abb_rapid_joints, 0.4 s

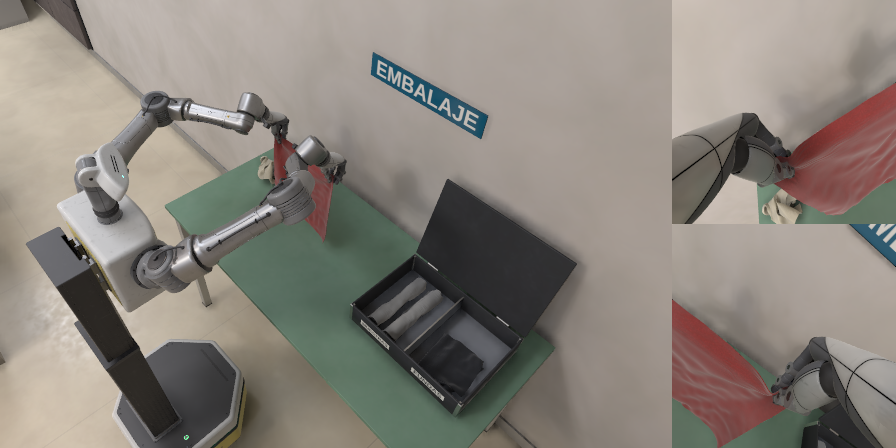R joints 112 52 -114 97 77 -47 77, 773 -158 374, 0 0 -100, 100 0 0, 0, tips 17 44 135, 26 54 136, 7 54 136, -11 51 131. L joints 86 49 -72 94 62 -74 67, 776 139 375, 0 0 -100, -100 1 0, 0, tips 18 -47 135, 26 -56 136, 6 -53 135, -11 -52 132. Torso joints 794. Base. Camera -152 -1105 1603, 47 47 -75, 72 -69 2
T_ROB_R: MoveAbsJ [112.4,51.9,-114.1,96.7,76.5,-47.1,77.2], vmax, fine, tool0;
T_ROB_R: g_MoveTo 0.0;
T_ROB_R: Set_thumb [17.4,44.0,134.6];
T_ROB_R: Set_index [25.8,53.6,135.6];
T_ROB_R: Set_middle [6.9,54.1,135.9];
T_ROB_R: Set_ring [-11.2,51.3,131.3];
T_ROB_L: MoveAbsJ [85.9,49.4,-72.3,94.3,61.6,-74.0,66.9], vmax, fine, tool0;
T_ROB_L: g_MoveTo 0.0;
T_ROB_L: Set_thumb [17.9,-47.3,134.6];
T_ROB_L: Set_index [25.8,-56.5,136.4];
T_ROB_L: Set_middle [5.7,-52.9,135.2];
T_ROB_L: Set_ring [-11.3,-51.8,131.7];
Set_torso [793.7];
Set_base [0.0,0.0,0.0];

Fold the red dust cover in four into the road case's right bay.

T_ROB_R: MoveAbsJ [111.0,54.2,-116.4,104.0,66.3,-45.9,87.2], vmax, fine, tool0;
T_ROB_R: Set_thumb [20.3,72.7,121.7];
T_ROB_R: Set_index [20.2,34.9,127.3];
T_ROB_R: Set_middle [5.8,44.7,131.0];
T_ROB_L: MoveAbsJ [82.7,52.2,-74.0,102.1,56.8,-72.6,73.1], vmax, fine, tool0;
T_ROB_L: Set_thumb [21.2,-76.8,120.3];
T_ROB_L: Set_index [20.3,-36.1,127.4];
T_ROB_L: Set_middle [5.6,-45.2,130.7];
T_ROB_L: Set_ring [-11.4,-52.6,131.7];
